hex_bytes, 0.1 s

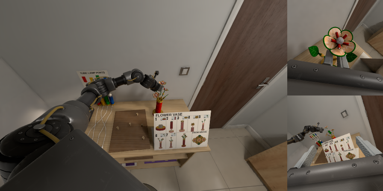R 602 356 64, -43 7 90, 86 33 38, 110. L 144 469 627, 59 63 51, 65 0 -76, 11. Base. Head 33 41. Camera 809, 0 66 75, 100 0 0

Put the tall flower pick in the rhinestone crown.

8008008008008008000007E9800814800800800FFF800800800800800
